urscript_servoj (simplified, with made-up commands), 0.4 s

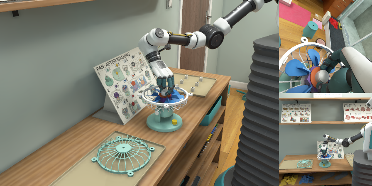R joints 45 19 55 51 -104 -89, 542 -298 167, 0 0 -100, 6 100 0, 27, tips 15 24 125, 24 66 126, 6 66 126, -10 40 66, -22 39 60. Torso joints 455. Base. Camera 1281 449 627, -57 -71 -41, -78 63 -2
servoj([0.7891, 0.3249, 0.9682, 0.8894, -1.8093, -1.5466])
rq_move(183)
set_thumb([0.015, 0.024, 0.125])
set_index([0.024, 0.066, 0.126])
set_middle([0.006, 0.066, 0.126])
set_ring([-0.010, 0.040, 0.066])
set_little([-0.022, 0.039, 0.060])
set_torso([0.455])
set_base([0.000, 0.000, 0.0000])

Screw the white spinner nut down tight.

rq_move(228)
set_thumb([0.016, 0.038, 0.122])
set_index([0.023, 0.062, 0.125])
set_middle([0.006, 0.061, 0.124])
set_ring([-0.010, 0.040, 0.063])
set_little([-0.021, 0.039, 0.057])
set_base([0.000, 0.000, 0.0004])
